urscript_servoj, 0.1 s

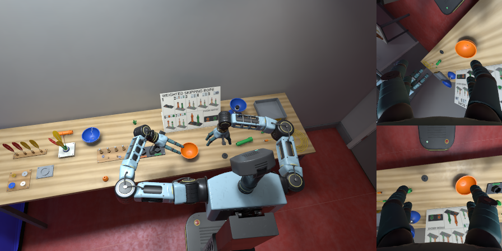R joints 94 13 -84 95 94 -96 -7, 411 27 291, 0 0 -100, 0 100 0, 112, tips 19 -66 131, 19 66 131, -19 66 131, -19 -66 131. L joints 31 96 -31 111 -42 78 61, 381 292 317, -2 -70 -71, 65 54 -54, 112, tips 19 66 131, 19 -66 131, -19 -66 131, -19 66 131. Torso joints 770. Base. Camera -276 320 1541, 54 -8 -84, -9 -100 4
servoj([1.6354, 0.2268, -1.4717, 1.6656, 1.6438, -1.6783, -0.1246]) # right
rq_move(0) # right
set_thumb([0.019, -0.066, 0.131]) # right
set_index([0.019, 0.066, 0.131]) # right
set_middle([-0.019, 0.066, 0.131]) # right
set_ring([-0.019, -0.066, 0.131]) # right
servoj([0.5397, 1.6721, -0.5371, 1.9327, -0.7295, 1.3566, 1.0723]) # left
rq_move(0) # left
set_thumb([0.019, 0.066, 0.131]) # left
set_index([0.019, -0.066, 0.131]) # left
set_middle([-0.019, -0.066, 0.131]) # left
set_ring([-0.019, 0.066, 0.131]) # left
set_torso([0.770])
set_base([0.000, 0.000, 0.0000])

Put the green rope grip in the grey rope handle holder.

servoj([1.6370, 0.2266, -1.4702, 1.6651, 1.6456, -1.6800, -0.1246]) # right
servoj([0.6020, 1.6216, -0.4684, 1.9405, -1.0922, 1.4625, 1.0132]) # left
set_torso([0.769])
